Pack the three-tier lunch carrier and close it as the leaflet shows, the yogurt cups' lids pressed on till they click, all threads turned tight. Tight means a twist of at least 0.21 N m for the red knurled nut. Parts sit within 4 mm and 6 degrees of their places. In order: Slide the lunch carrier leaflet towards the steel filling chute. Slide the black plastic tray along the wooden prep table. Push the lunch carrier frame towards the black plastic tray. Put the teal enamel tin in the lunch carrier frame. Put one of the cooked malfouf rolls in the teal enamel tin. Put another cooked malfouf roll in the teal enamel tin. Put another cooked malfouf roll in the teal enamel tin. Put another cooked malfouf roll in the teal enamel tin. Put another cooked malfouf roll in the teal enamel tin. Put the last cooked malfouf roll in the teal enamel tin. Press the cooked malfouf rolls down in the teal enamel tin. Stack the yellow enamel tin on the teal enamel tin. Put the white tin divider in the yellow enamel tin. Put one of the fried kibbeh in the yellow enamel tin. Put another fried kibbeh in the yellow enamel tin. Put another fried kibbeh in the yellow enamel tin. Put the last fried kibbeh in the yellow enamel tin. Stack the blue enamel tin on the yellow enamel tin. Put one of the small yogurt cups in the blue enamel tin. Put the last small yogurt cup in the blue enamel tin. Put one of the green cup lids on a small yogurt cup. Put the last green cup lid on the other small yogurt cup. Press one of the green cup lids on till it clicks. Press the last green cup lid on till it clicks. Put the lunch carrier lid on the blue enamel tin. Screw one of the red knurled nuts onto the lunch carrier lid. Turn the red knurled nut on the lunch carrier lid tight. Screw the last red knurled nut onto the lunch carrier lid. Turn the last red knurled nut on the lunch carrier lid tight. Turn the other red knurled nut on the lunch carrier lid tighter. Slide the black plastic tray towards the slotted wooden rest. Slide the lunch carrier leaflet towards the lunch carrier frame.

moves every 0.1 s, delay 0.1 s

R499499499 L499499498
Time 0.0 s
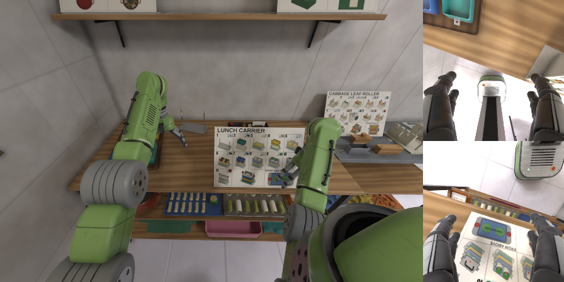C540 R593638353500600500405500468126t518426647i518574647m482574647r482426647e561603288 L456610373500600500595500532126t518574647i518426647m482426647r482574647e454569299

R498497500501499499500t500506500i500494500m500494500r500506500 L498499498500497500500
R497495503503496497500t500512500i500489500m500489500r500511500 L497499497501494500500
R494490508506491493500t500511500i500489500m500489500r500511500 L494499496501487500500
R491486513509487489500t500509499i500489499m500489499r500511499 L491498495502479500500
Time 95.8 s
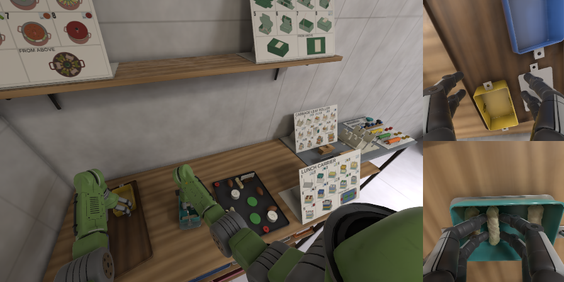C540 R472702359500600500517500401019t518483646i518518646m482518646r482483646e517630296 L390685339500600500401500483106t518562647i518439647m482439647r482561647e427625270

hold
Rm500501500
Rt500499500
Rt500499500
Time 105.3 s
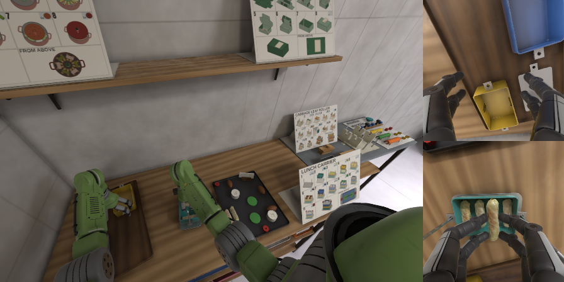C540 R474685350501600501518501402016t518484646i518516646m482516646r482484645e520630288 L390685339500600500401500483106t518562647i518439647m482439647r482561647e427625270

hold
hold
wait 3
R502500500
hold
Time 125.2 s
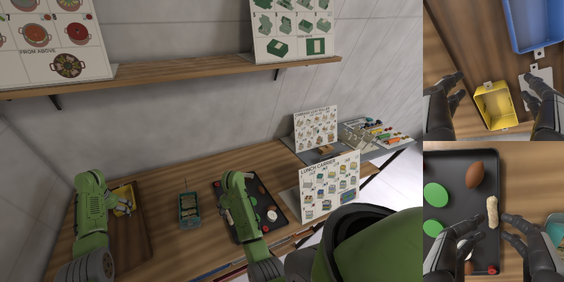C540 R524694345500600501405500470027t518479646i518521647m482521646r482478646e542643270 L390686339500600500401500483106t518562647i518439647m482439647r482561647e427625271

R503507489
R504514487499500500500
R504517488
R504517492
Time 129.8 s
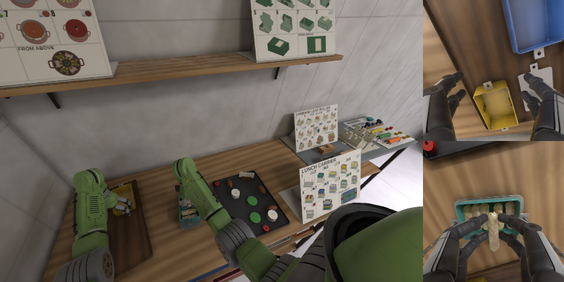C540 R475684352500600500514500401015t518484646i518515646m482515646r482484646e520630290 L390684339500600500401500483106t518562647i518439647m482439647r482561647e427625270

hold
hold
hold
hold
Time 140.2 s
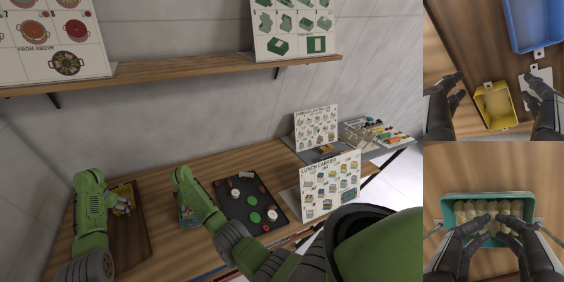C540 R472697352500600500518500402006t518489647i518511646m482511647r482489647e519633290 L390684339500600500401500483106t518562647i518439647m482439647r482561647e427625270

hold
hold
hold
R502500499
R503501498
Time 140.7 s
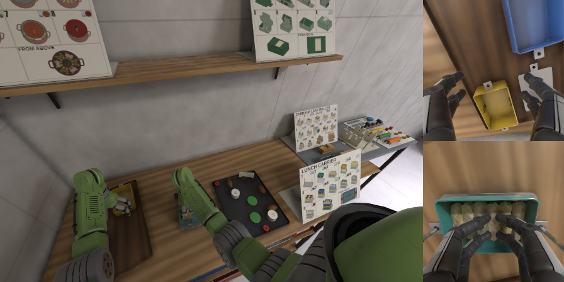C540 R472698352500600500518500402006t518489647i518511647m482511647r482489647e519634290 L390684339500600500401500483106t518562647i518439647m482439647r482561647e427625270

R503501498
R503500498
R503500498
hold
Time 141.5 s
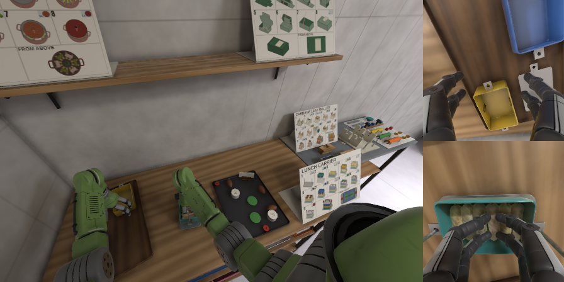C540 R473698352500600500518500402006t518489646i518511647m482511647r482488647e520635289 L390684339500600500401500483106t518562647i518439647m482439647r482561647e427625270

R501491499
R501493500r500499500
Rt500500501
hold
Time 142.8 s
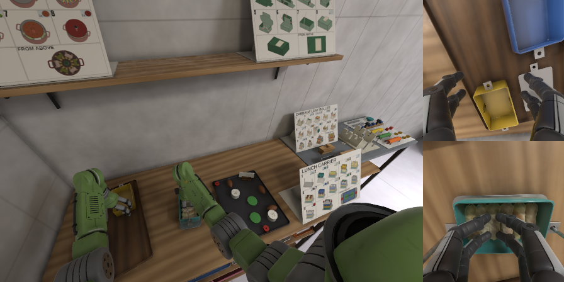C540 R472698358500600500518500402006t518489647i518511647m482511647r482489646e517631295 L390684338500600500401500483106t518562647i518439647m482439647r482561647e427625270

hold
hold
hold
R501500499
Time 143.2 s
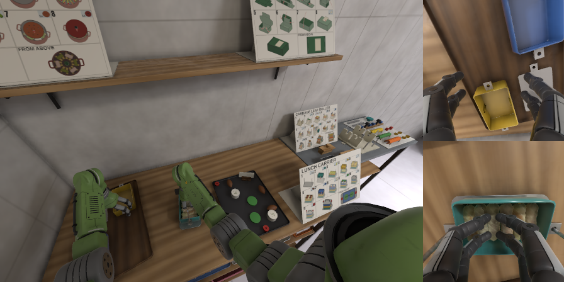C540 R472698358500600500518500402006t518489647i518511647m482511647r482488646e517632295 L390684339500600500401500483106t518562647i518439647m482439647r482561647e427625270

R500500497
R499500497
R499500497t500500499
hold
hold
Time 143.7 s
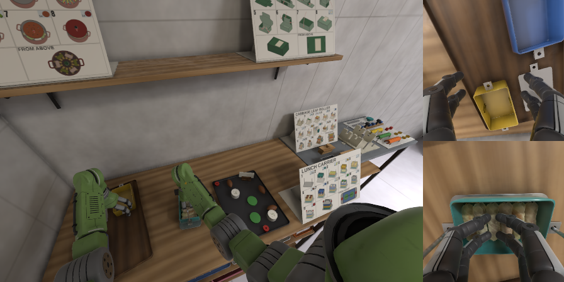C540 R472699358500600500518500402006t518489647i518511647m482511647r482488646e517632294 L390684339500600500401500483106t518562647i518439647m482439647r482561647e427625270

Rr500501501
Ri500498499m500498499r500501500
Rt500505498i500491497m500491497r500508497
hold
R501499499
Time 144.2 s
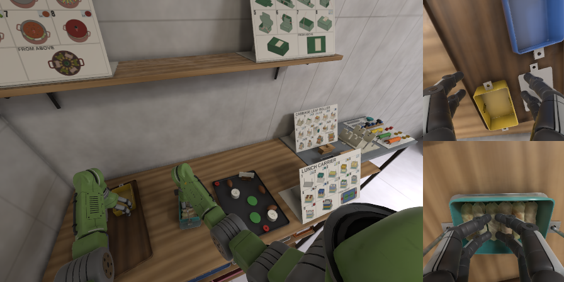C540 R472699357500600500518500402002t518491645i518509646m482509646r482489646e517632294 L390684339500600500401500483106t518562647i518439647m482439647r482561647e427625270

R501496499
R500491498t500497502i500505501m500505501r500498501
R496484497i500506502m500506502r500496502
R490479494t500497502
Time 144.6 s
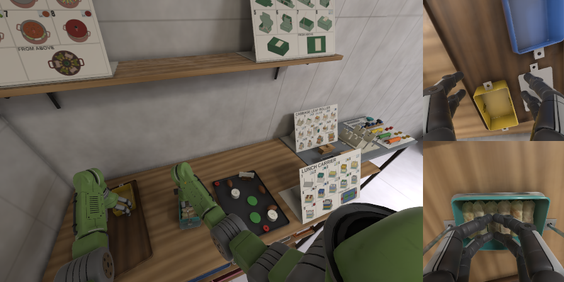C540 R471695357500600500518500402002t518490646i518509646m482509646r482491646e517631294 L390684339500600500401500483106t518562647i518439647m482439647r482561647e427625270

R484476491m500502501
R481475490
R484480491
R490487494
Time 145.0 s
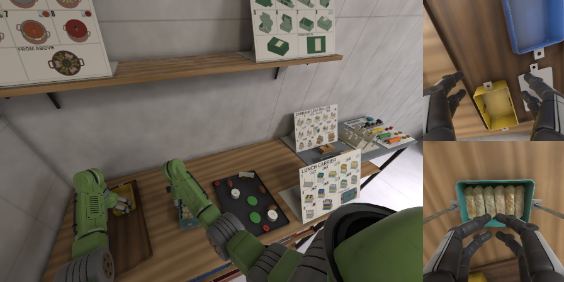C540 R464686354500600501518501402006t518489647i518511647m482511647r482489647e514629294 L390684339500600500401500483106t518562647i518439647m482439647r482561647e427625270

R496494497
hold
hold
R504502502
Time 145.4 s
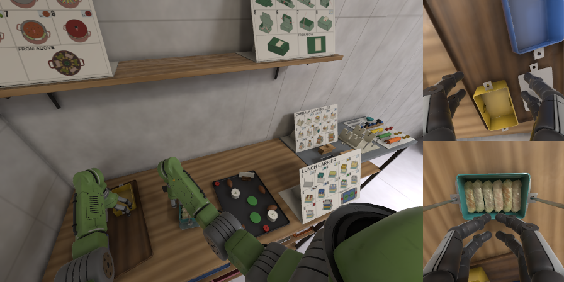C540 R462684353500600500518500402006t518489647i518511647m482511647r482489647e512627294 L390684339500600500401500483106t518562647i518439647m482439647r482561647e427625270

R506505506
R510511511
R515516516
R518519519
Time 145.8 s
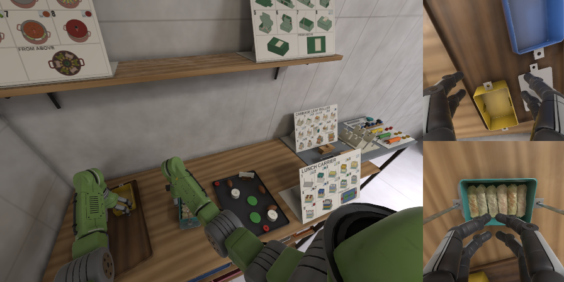C540 R465688357500600500518500402006t518489647i518511647m482511647r482489647e513628295 L390684339500600500401500483106t518562647i518439647m482439647r482561647e427625270

R517519519
R513517513
R507514506
R504510501
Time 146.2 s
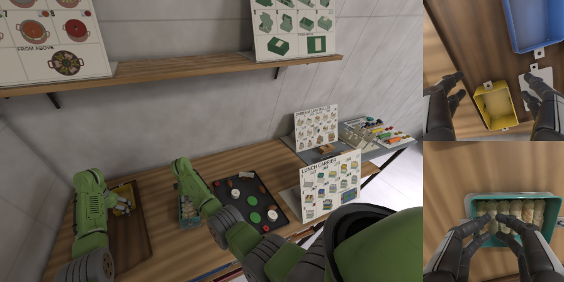C540 R471696363500600500518500402006t518489647i518511647m482511647r482489647e515628299 L390684338500600500401500483106t518562647i518439647m482439647r482561647e427625270

R502506500
R501503500
hold
Rr500497501
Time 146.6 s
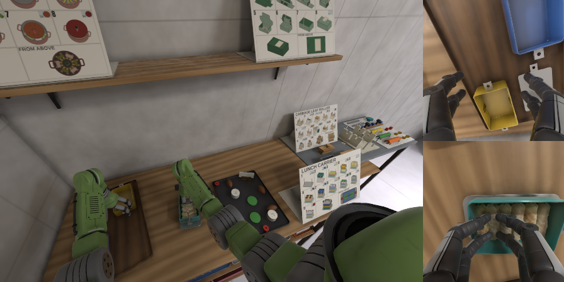C540 R471698364500600501518501402006t518489647i518511647m482511647r482491646e515628300 L390684339500600500401500483106t518562647i518439647m482439647r482561647e427625271

hold
Rr500496501
Rr500495501
hold
R500500498
R500501497r500494502
R500501497
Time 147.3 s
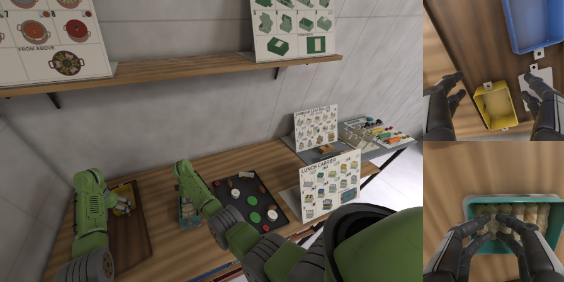C540 R471698364500600501518501402006t518489647i518511647m482511647r482490646e515628300 L390684339500600500401500483106t518562647i518439647m482439647r482561647e427625271

R500500497r500495502
R500500497r500495501
hold
hold
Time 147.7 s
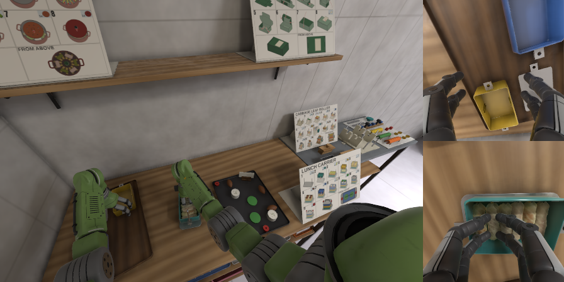C540 R471699363500600501518501402006t518489647i518511647m482511647r482487647e515629299 L390684339500600500401500483106t518562647i518439647m482439647r482561647e427625270

Rr500498501
hold
hold
R501500500t500500499r500499500
Rr500500499
hold
R501499500
Rt500500501r500500501
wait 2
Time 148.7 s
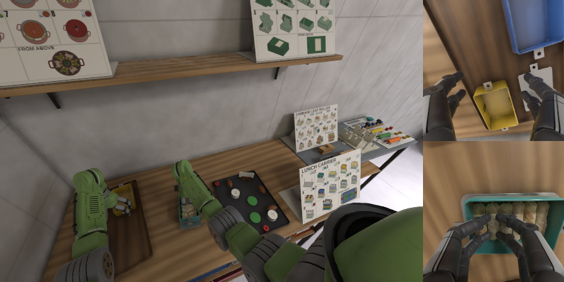C540 R471699363500600500518500402007t518489646i518511647m482511647r482488647e515629299 L390684339500600500401500483106t518562647i518439647m482439647r482561647e427625270

hold
R501495499
R501489498
R496483493r500500499
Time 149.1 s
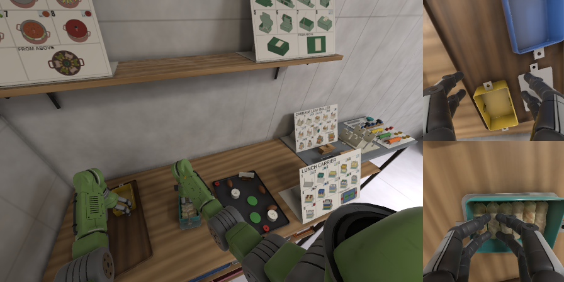C540 R471697363500600500518500402007t518489647i518511647m482511647r482488647e515629299 L390684339500600500401500483106t518562647i518439647m482439647r482561647e427625270

R491481486
R485476481
R483476477
R486481482
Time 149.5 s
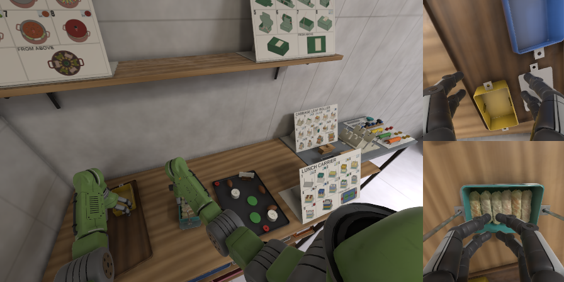C540 R465687356500600501518501402007t518489647i518511647m482511647r482488646e513628295 L390684339500600500401500483106t518562647i518439647m482439647r482561647e427625270

R491488488
R496494494
hold
hold
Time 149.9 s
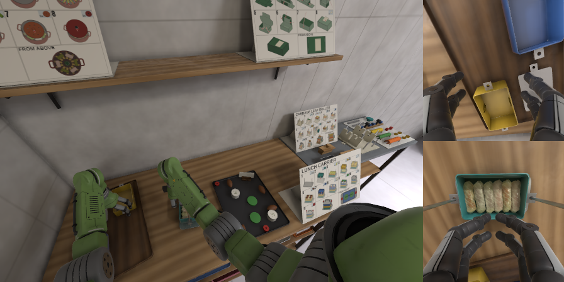C540 R462684353500600501518501402007t518489647i518511647m482511647r482488646e513628294 L390684339500600500401500483106t518562647i518439647m482439647r482561647e427625271

hold
hold
R507499499 L501499500500504500500t500503500i500497500m500496500r500503500
R515499500 L500499502501509501500i500496500r500504500
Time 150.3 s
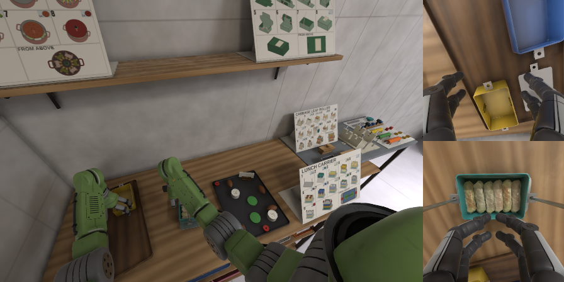C540 R463684353500600500518500402007t518489647i518511647m482511647r482488646e513628294 L390684339500600500401500486108t518562647i518439647m482439647r482562647e427624271

R527499502 L500499505502516501500
R538500503 L499499507502523502500
R547500504 L499498508502527503500
R551500504e524503493 L499498509503529503500e500499503
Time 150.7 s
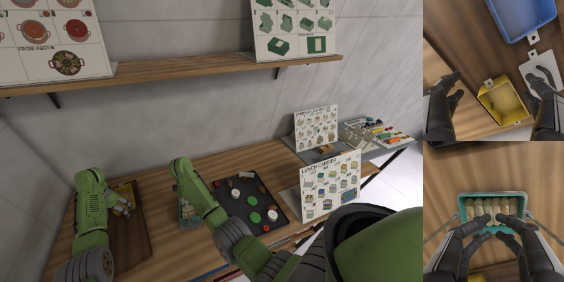C540 R478684354499600501518501402007t518489647i518511647m482511647r482488646e522631290 L389684342498600503402498517113t518565647i518435647m482436647r482565647e427624272

R552500505 L498498509503530503500
R552500505 L498499509502530503500
R552500504 L498500509502530504500
R552499504 L497499509502529504500
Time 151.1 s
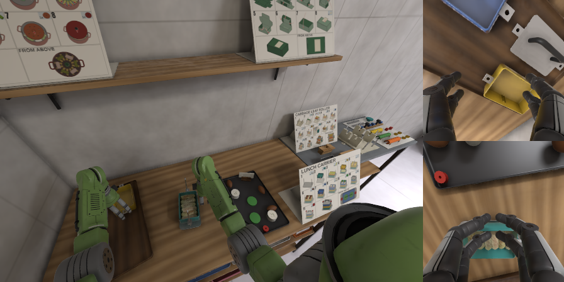C540 R497685356499600501518501402007t518489647i518511647m482511647r482488646e529633287 L388685346496600507416493554113t518565647i518435647m482436647r482565647e426624273

R552500504 L498499509502529504500
R551500505 L498500509502530505500
R548499504 L498500509502530506500
R542499503 L497500509502529506500
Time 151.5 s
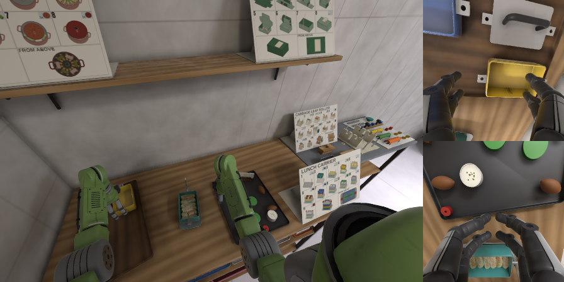C540 R519685358499600500518501402007t518489647i518511647m482511647r482488646e537634284 L387685351494599511449487585113t518565647i518435647m482436647r482565647e426622274

R530500502 L497501508501529506500
R518500501 L498502508501529506500
R508499500 L497501508501529506500
L497501508500529506500
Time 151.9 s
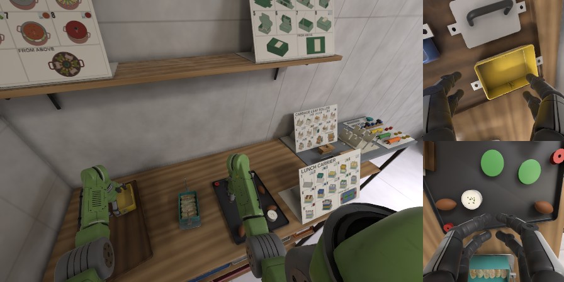C540 R530685359499600500518500402007t518489647i518511647m482511647r482488646e541634283 L385686355491598516492483598113t518565647i518435647m482436647r482565647e425622275

L497502509500529507500
R500500499 L498502509500529508500
L498502508500529508500
L498501508500529508500
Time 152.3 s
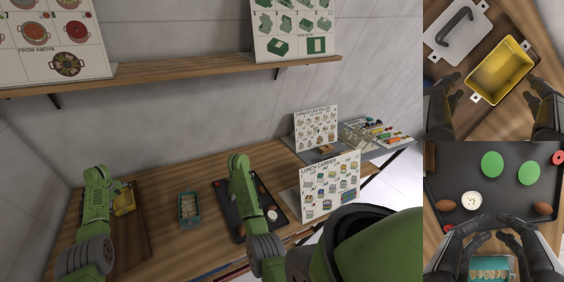C540 R531685359500600500518500402007t518489647i518511647m482511647r482488646e541634283 L384687359489597520537486592113t518565647i518435647m482436647r482565647e425620277

L498501508500529508500
L498502509500529508500
L498502508500527508500
L498502507499524508500
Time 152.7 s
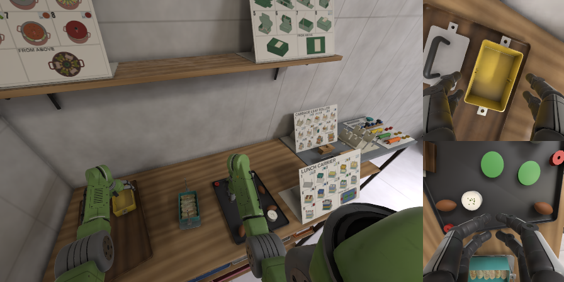C540 R531685359500600500518500402007t518489647i518511647m482511647r482488646e541634283 L382688364487596525573493568113t518565647i518435647m482436647r482565647e425619279

L498500505500518506500
L499499502500511504500
L500500500500505502500
hold
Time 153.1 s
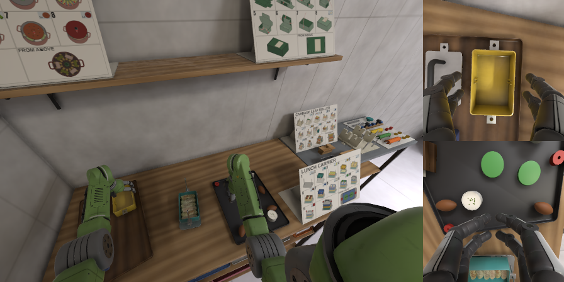C540 R531685359500600500518500402007t518489647i518511647m482511647r482488646e541634283 L382688366485595527588500548113t518565647i518435647m482436647r482565647e424619280

hold
hold
L500504498499500501500
L500510497499500503500
L500517498
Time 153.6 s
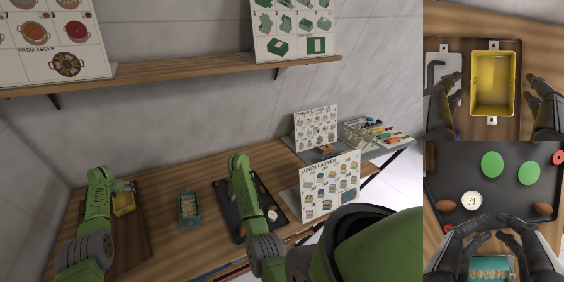C540 R531685359500600500518500402007t518489647i518511647m482511647r482488646e541634283 L382689366485595527588501548113t518565647i518435647m482436647r482565647e424619280

L500522498
L499519499500500501500
L500514498
L501506498
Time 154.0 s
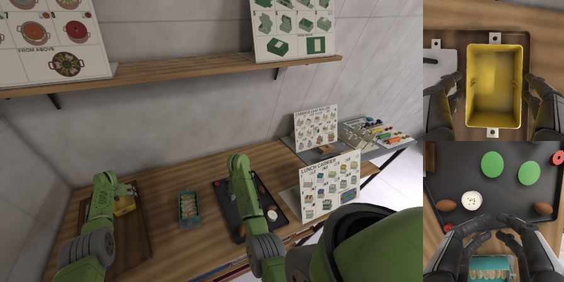C540 R531685359500600500518500402007t518489647i518511647m482511647r482488646e541634283 L381698366483595526588503548113t518565647i518435647m482436647r482565647e424619281

L501501498
hold
hold
Lt500497500i500502500m500502500r500497500
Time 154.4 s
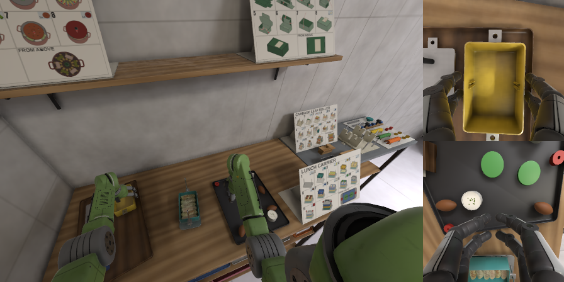C540 R531685359500600500518500402007t518489647i518511647m482511647r482488646e541634283 L381700366482595526588503548113t518565647i518435647m482436647r482565647e424620282

Lt500491500i500507500m500507500r500492500
Lt500488500i500511500m500511500r500488500
Li500511500m500511500r500488500
Lt500502500i500504500m500504500r500495500
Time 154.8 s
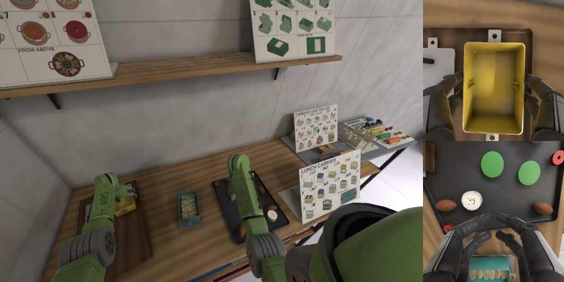C540 R531685359500600500518500402007t518489647i518511647m482511647r482488646e541634283 L381700366482595526588503548098t518556647i518442647m482443647r482557647e424620282

Lt500502501i500506501m500506501r500493501
Lt500491501i500521501m500521501r500479501
Lt500479500i500535498m500535498r500464498
L501498499t500477500i500537497m500537497r500460497
L501492499
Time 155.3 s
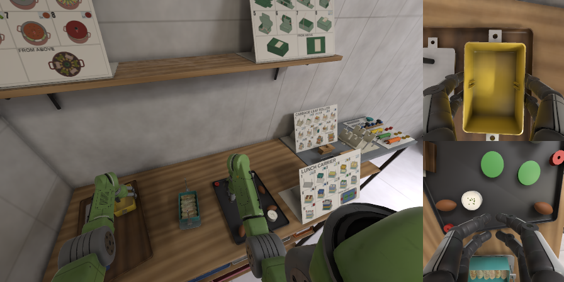C540 R531685359500600500518500402007t518489647i518511647m482511647r482488646e541634283 L381700366482595526588503548094t518556648i518445647m482446647r482556647e424620282

L501484499
L501472498
L505463497
L517465494500502500500
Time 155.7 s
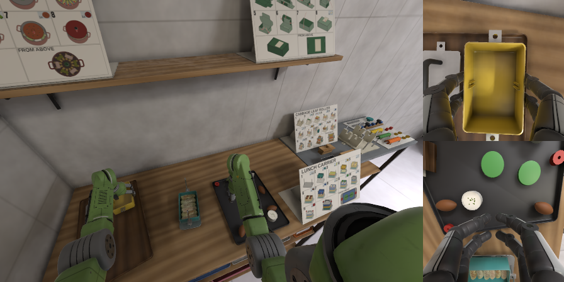C540 R531685359500600500518500402007t518489647i518511647m482511647r482488646e541634283 L382692365482595526588503548094t518556648i518446647m482446647r482556647e425620280

L530472492499504500500
L542479489499506500500
L550482488499507499500
L553485487499507499500
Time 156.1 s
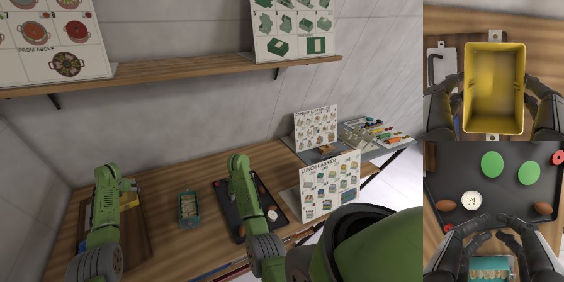C540 R531685359500600500518500402007t518489647i518511647m482511647r482488646e541634283 L396681362484595527591504542094t518556648i518446647m482446647r482556647e432623273

L553485487500507500500
L553485487500507500500
L553485487499507499500
L553485487499508499500
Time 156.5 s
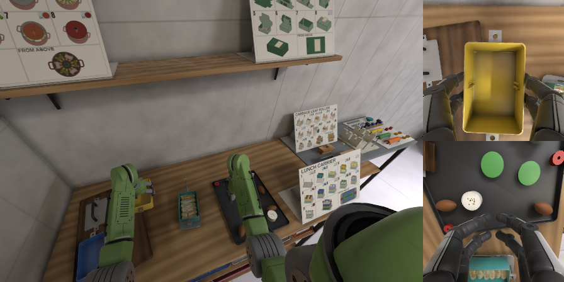C540 R531685359500600500518500402007t518489647i518511647m482511647r482488646e541634283 L418674357486595529595504532094t518556648i518446647m482446647r482556647e442627264

L552485487499508500500
L549486487500507500500
L544487488500506499500
L532491491499504499500
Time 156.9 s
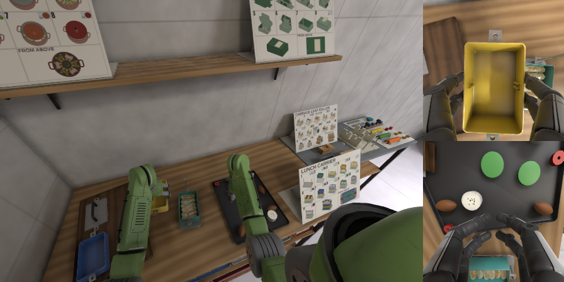C540 R530685359500600500518500402007t518489647i518511647m482511647r482488646e541634283 L440668351489595530597504522094t518556648i518446647m482446647r482556647e449628258

L519494495499503499500
L509497497
hold
hold
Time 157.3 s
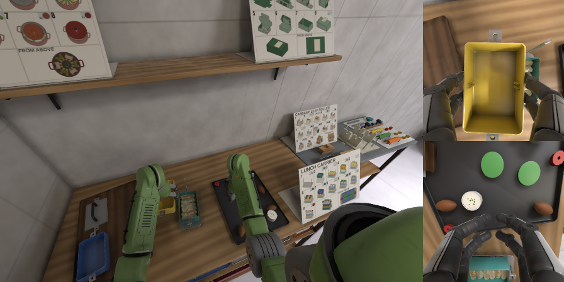C540 R530685359500600500518500402007t518489647i518511647m482511647r482488646e541634283 L447666349491595530598503519094t518556648i518446647m482446647r482556647e451628256

hold
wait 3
L499499499
hold
Le500491497
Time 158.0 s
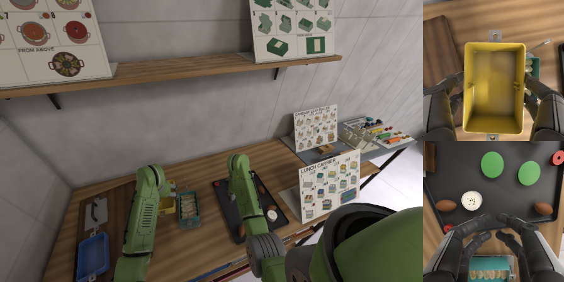C540 R530685359500600500518500402007t518489647i518511647m482511647r482488646e541634283 L447666349491595530598503518094t518556648i518446647m482446647r482556647e451628256

L500499498
hold
hold
L505499500
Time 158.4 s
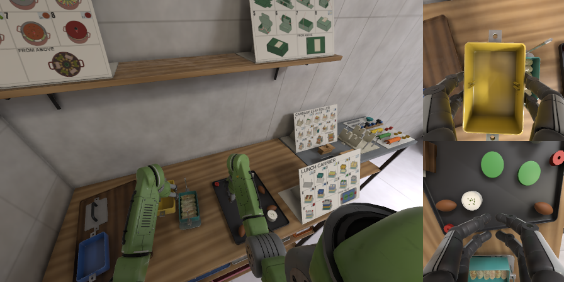C540 R530685359500600500518500402007t518489647i518511647m482511647r482488646e541634283 L447666349491595530598503518094t518556648i518446647m482446647r482556647e451626256

L511498501
L521498503500500501500
L531497505
L539497506
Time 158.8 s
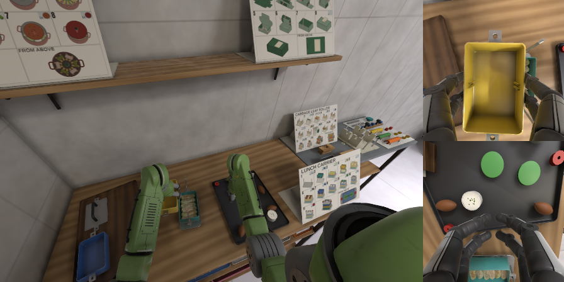C540 R531685359500600500518500402007t518489647i518511647m482511647r482488646e541634283 L452666350491595530598504519094t518556648i518446647m482446647r482556647e453626257

L542497506
L535497504500500500500
L526498503
L514502501
